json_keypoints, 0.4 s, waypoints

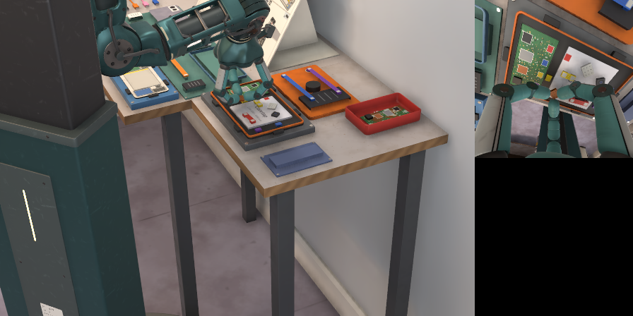R 349 -111 37, 0 0 -100, -73 -68 0, 13, tips 0 -15 136, 13 7 136, -13 7 136. Base. Camera -898 -744 836, 74 38 -56, 44 -90 -4
{"arm": {"points": [349.3, -111.5, 156.9, 361.4, -100.2, 36.9, 337.1, -122.8, 36.9], "thumb": [0.0, -15.4, 135.9], "index": [12.8, 7.4, 135.8], "middle": [-12.6, 7.3, 135.9]}, "base": [0.0, 0.0, 0.000]}

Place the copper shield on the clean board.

{"arm": {"points": [372.9, -92.6, 156.7, 377.6, -83.3, 36.8, 367.7, -100.7, 36.7], "thumb": [0.0, -9.4, 131.9], "index": [4.8, 2.4, 129.8], "middle": [-4.6, 2.3, 129.9]}, "base": [-0.1, 0.0, 0.000]}
